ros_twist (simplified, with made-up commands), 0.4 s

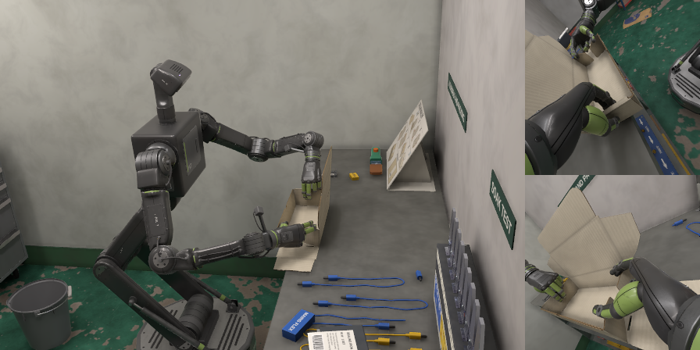R 504 -145 71, 6 95 -32, 99 -2 11, 75, tips 26 4 125, 24 92 126, 11 96 125, -10 40 65, -21 40 58. L 502 144 46, 0 3 -100, 2 100 3, 5, tips 15 -37 123, 23 -56 124, 6 -57 124, -10 -43 56, -21 -42 51. Base. Camera 779 -1769 992, -21 89 -40, 98 20 -7

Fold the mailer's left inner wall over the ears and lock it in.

right_twist: {linear: {x: -0.002, y: 0.000, z: 0.001}, angular: {x: 0.00, y: 0.00, z: 0.00}}
right_gripper: {position: 0.071}
right_thumb: {thumb_x: 0.000, thumb_y: 0.002, thumb_z: 0.000}
right_index: {index_x: 0.000, index_y: 0.001, index_z: 0.000}
right_middle: {middle_x: 0.002, middle_y: 0.000, middle_z: 0.001}
right_ring: {ring_x: 0.000, ring_y: 0.004, ring_z: -0.007}
right_little: {little_x: -0.002, little_y: -0.001, little_z: -0.003}
left_twist: {linear: {x: -0.004, y: 0.000, z: -0.026}, angular: {x: 0.00, y: 0.00, z: 0.00}}
left_gripper: {position: 0.001}
left_thumb: {thumb_x: 0.006, thumb_y: -0.003, thumb_z: 0.001}
left_index: {index_x: 0.002, index_y: -0.003, index_z: 0.003}
left_middle: {middle_x: 0.000, middle_y: 0.001, middle_z: 0.000}
left_ring: {ring_x: 0.000, ring_y: 0.000, ring_z: 0.000}
left_little: {little_x: 0.000, little_y: 0.000, little_z: 0.000}
cmd_vel: {linear: {x: 0.000, y: 0.000}, angular: {z: 0.000}}
